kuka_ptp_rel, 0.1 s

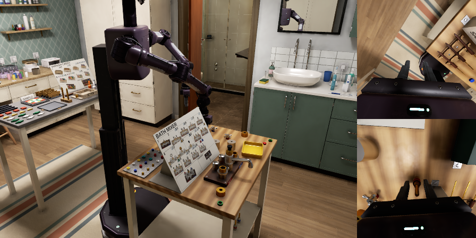R joints 67 -13 -120 44 -57 0 81, 460 71 40, 0 0 -100, -95 31 0, 38. L joints 78 80 -120 107 -50 -14 -58, 324 398 111, 0 0 -100, 16 -99 0, 35. Torso joints 922. Base. Camera 494 -1507 814, -11 91 -40, 99 12 -1

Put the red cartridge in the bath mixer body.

R: PTP_REL {A1 -0.11, A2 0.04, A3 -0.09, A4 -0.19, A5 0.13, A6 0.08, A7 -0.16}
